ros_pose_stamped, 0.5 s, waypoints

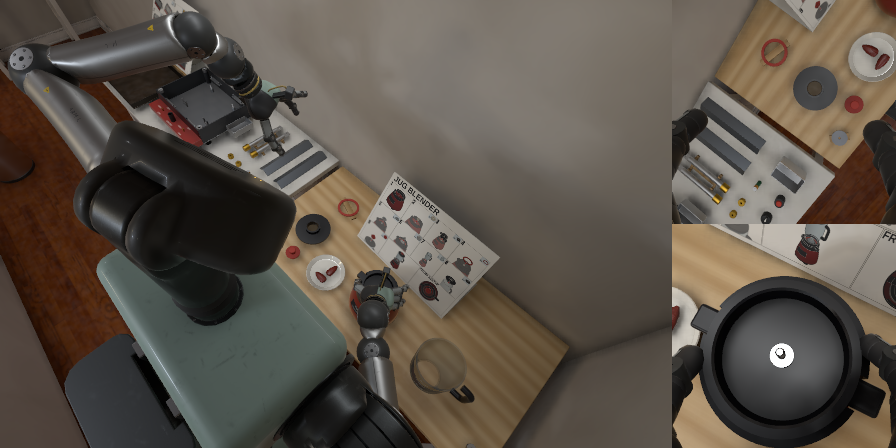R 420 -6 163, 56 32 -77, 50 -87 0, 102, tips 0 -63 145, 23 77 145, 0 57 147, -23 78 145. L 433 381 522, 39 -20 -90, -84 -49 -25, 105, tips 0 64 146, 23 -102 130, 0 -59 148, -23 -102 130. Base. Camera 58 -199 1131, 37 39 -84, 73 -69 0
right_pose: {position: {x: 0.4199, y: -0.0062, z: 0.1633}, orientation: {x: -0.907, y: -0.244, z: -0.331, w: 0.088}}
right_gripper: {position: 0.1017}
right_thumb: {thumb_x: 0.0000, thumb_y: -0.0625, thumb_z: 0.1446}
right_index: {index_x: 0.0230, index_y: 0.0774, index_z: 0.1450}
right_middle: {middle_x: 0.0000, middle_y: 0.0569, middle_z: 0.1468}
right_ring: {ring_x: -0.0230, ring_y: 0.0780, ring_z: 0.1452}
left_pose: {position: {x: 0.4328, y: 0.3807, z: 0.5225}, orientation: {x: -0.833, y: 0.506, z: -0.225, w: 0.014}}
left_gripper: {position: 0.1045}
left_thumb: {thumb_x: 0.0000, thumb_y: 0.0636, thumb_z: 0.1463}
left_index: {index_x: 0.0230, index_y: -0.1017, index_z: 0.1301}
left_middle: {middle_x: 0.0000, middle_y: -0.0587, middle_z: 0.1480}
left_ring: {ring_x: -0.0230, ring_y: -0.1017, ring_z: 0.1301}
base: {forward: 0.0000, left: 0.0000, turn_left: 0.000}

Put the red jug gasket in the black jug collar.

right_pose: {position: {x: 0.4377, y: -0.0677, z: 0.2116}, orientation: {x: -0.921, y: -0.196, z: -0.330, w: 0.071}}
right_gripper: {position: 0.1212}
right_thumb: {thumb_x: 0.0000, thumb_y: -0.0708, thumb_z: 0.1444}
right_index: {index_x: 0.0230, index_y: 0.1008, index_z: 0.1311}
right_middle: {middle_x: 0.0000, middle_y: 0.0679, middle_z: 0.1468}
right_ring: {ring_x: -0.0230, ring_y: 0.1007, ring_z: 0.1312}
left_pose: {position: {x: 0.4693, y: 0.3901, z: 0.4022}, orientation: {x: -0.857, y: 0.460, z: -0.230, w: -0.029}}
left_gripper: {position: 0.0720}
left_thumb: {thumb_x: 0.0000, thumb_y: 0.0479, thumb_z: 0.1465}
left_index: {index_x: 0.0230, index_y: -0.0966, index_z: 0.1340}
left_middle: {middle_x: 0.0000, middle_y: -0.0340, middle_z: 0.1471}
left_ring: {ring_x: -0.0230, ring_y: -0.0966, ring_z: 0.1340}
base: {forward: -0.0001, left: 0.0004, turn_left: 0.000}
